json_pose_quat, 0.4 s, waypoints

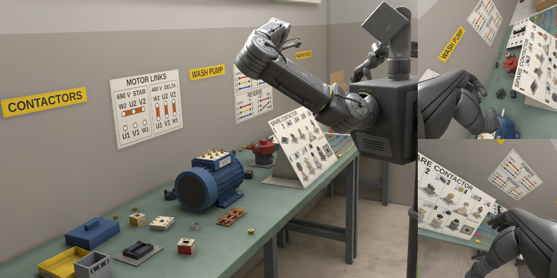R 382 -265 368, 0 0 -100, 100 0 0, 81, tips 13 -10 103, 18 89 104, 3 90 105, -11 90 102, -24 88 86. L 451 161 436, 0 1 -100, -96 30 0, 13, tips 14 -21 91, 14 -58 91, 5 -37 62, -8 -34 56, -18 -33 50. Base. Camera -700 1168 599, 82 -52 -23, -55 -84 -7
{"right": {"position": [0.382, -0.265, 0.368], "rotation": [0.001, -0.707, -0.707, 0.001], "gripper": 0.081, "thumb": [0.013, -0.010, 0.103], "index": [0.018, 0.089, 0.104], "middle": [0.003, 0.090, 0.105], "ring": [-0.011, 0.090, 0.102], "little": [-0.024, 0.088, 0.086]}, "left": {"position": [0.451, 0.161, 0.436], "rotation": [0.002, -0.593, 0.805, 0.003], "gripper": 0.013, "thumb": [0.014, -0.021, 0.091], "index": [0.014, -0.058, 0.091], "middle": [0.005, -0.037, 0.062], "ring": [-0.008, -0.034, 0.056], "little": [-0.018, -0.033, 0.050]}, "base": [0.000, 0.000, 0.000]}

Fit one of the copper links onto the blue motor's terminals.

{"right": {"position": [0.383, -0.267, 0.367]}, "left": {"position": [0.451, 0.160, 0.436], "rotation": [-0.001, -0.593, 0.805, -0.003], "thumb": [0.015, -0.021, 0.090], "middle": [0.005, -0.036, 0.062], "ring": [-0.008, -0.033, 0.056], "little": [-0.018, -0.032, 0.050]}, "base": [-0.001, 0.034, 0.000]}
